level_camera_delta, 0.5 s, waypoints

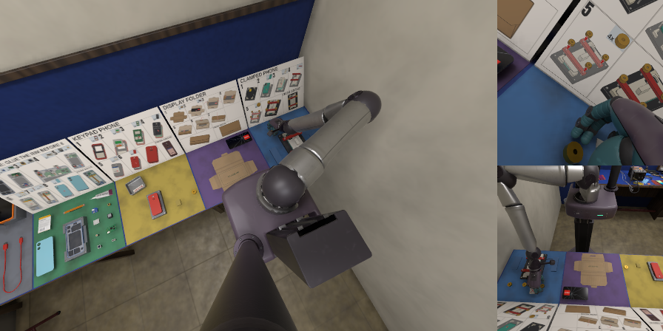R 151 913 588, -2 100 3, -41 -4 91, 32, tips 15 23 125, 24 70 125, 6 70 125, -10 40 66, -21 39 59. Base. Camera 933, 0 93 36, 100 0 0

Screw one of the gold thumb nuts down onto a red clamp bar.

R500506500500499499472t502519496i499489498m500490498r500500497l501500497 B500500500
